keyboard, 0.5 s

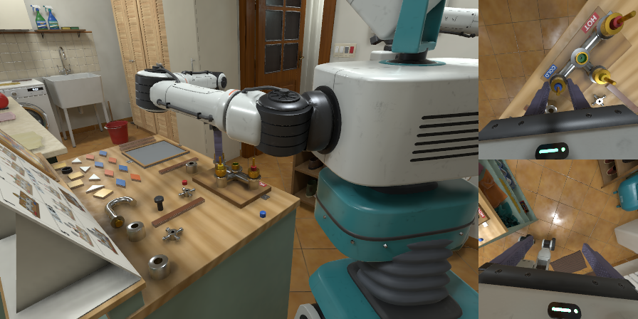R 456 221 852, 0 100 0, 98 0 18, 128. L -81 398 894, 0 100 0, 5 0 -100, 46. Base. Camera 481, -1 42 91, 100 2 0

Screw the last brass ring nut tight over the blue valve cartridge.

L> q59
